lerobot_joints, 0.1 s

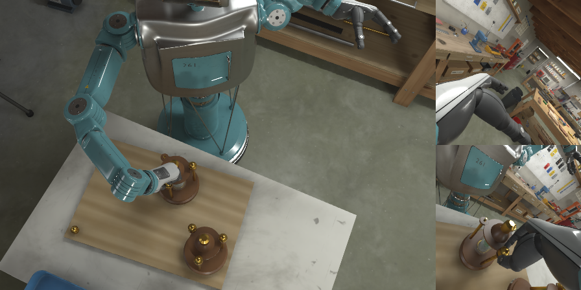R joints 99 29 -73 59 118 -98 -79, 552 -163 169, 0 0 -100, -43 90 0, 10, tips 15 29 124, 15 64 125, 7 44 72. L joints 39 133 19 134 -102 93 3, 382 423 499, 96 22 -15, 25 -94 23, 96, tips 15 12 123, 21 -106 124, 4 -106 125. Torso joints 250. Camera 1025 -99 1437, -41 7 -91, 16 99 0
{"right_j1.pos": 99.2, "right_j2.pos": 28.5, "right_j3.pos": -73.2, "right_j4.pos": 59.4, "right_j5.pos": 118.4, "right_j6.pos": -98.4, "right_j7.pos": -78.5, "right_grip.pos": 10, "right_thumb_x.pos": 15.5, "right_thumb_y.pos": 29.3, "right_thumb_z.pos": 124.3, "right_index_x.pos": 15.4, "right_index_y.pos": 63.9, "right_index_z.pos": 124.9, "right_middle_x.pos": 6.7, "right_middle_y.pos": 43.9, "right_middle_z.pos": 71.8, "left_j1.pos": 38.6, "left_j2.pos": 132.8, "left_j3.pos": 19.2, "left_j4.pos": 134.4, "left_j5.pos": -102.1, "left_j6.pos": 93.1, "left_j7.pos": 3.0, "left_grip.pos": 100, "left_thumb_x.pos": 15.1, "left_thumb_y.pos": 11.9, "left_thumb_z.pos": 123.1, "left_index_x.pos": 21.2, "left_index_y.pos": -105.6, "left_index_z.pos": 124.3, "left_middle_x.pos": 4.1, "left_middle_y.pos": -106.2, "left_middle_z.pos": 125.3, "t1.pos": 250.4}

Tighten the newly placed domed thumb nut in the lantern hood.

{"right_j1.pos": 98.3, "right_j2.pos": 34.0, "right_j3.pos": -73.0, "right_j4.pos": 68.5, "right_j5.pos": 117.0, "right_j6.pos": -89.5, "right_j7.pos": -65.0, "right_grip.pos": 0, "right_thumb_x.pos": 16.2, "right_thumb_y.pos": 41.5, "right_thumb_z.pos": 121.0, "right_index_x.pos": 17.1, "right_index_y.pos": 52.6, "right_index_z.pos": 122.0, "right_middle_x.pos": 6.7, "right_middle_y.pos": 43.9, "right_middle_z.pos": 68.9, "left_j1.pos": 38.6, "left_j2.pos": 132.9, "left_j3.pos": 19.3, "left_j4.pos": 134.4, "left_j5.pos": -102.0, "left_j6.pos": 93.1, "left_j7.pos": 3.0, "left_grip.pos": 100, "left_thumb_x.pos": 15.1, "left_thumb_y.pos": 11.9, "left_thumb_z.pos": 123.1, "left_index_x.pos": 21.2, "left_index_y.pos": -105.6, "left_index_z.pos": 124.3, "left_middle_x.pos": 4.1, "left_middle_y.pos": -106.1, "left_middle_z.pos": 125.3, "t1.pos": 250.5}
